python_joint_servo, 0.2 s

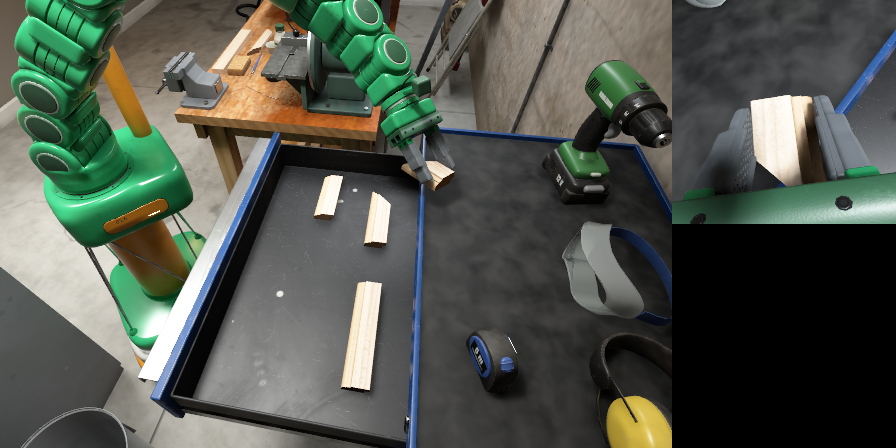R joints -49 14 -7 20 -56 14 -81, 653 544 189, 81 0 -59, 0 -100 1, 46. Camera 979 103 651, -54 36 -76, 57 82 -2
arm.servo_j([-0.857, 0.239, -0.123, 0.350, -0.985, 0.250, -1.419])
arm.gripper.move(0.046)

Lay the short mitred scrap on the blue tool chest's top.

arm.servo_j([-0.934, 0.264, -0.045, 0.309, -0.959, 0.234, -1.661])
arm.gripper.move(0.036)
